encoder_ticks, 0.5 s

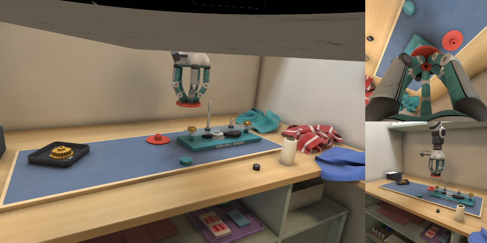R joints -10 48 88 0 44 4, 653 106 172, 0 0 -100, 100 9 0, 17, tips 0 -16 147, 17 -5 147, 10 14 146, -10 13 147, -16 -4 147. Torso joints 861. Camera -28 181 289, 96 -8 -27, -7 -100 5
1934,2593,3045,2051,2551,2098,17,0,-16,147,17,-5,147,10,14,146,-10,13,147,-16,-4,147,861

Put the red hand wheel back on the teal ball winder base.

2048,2615,2940,2048,2635,1987,2,0,-4,141,1,0,137,0,1,138,0,0,138,1,0,137,861
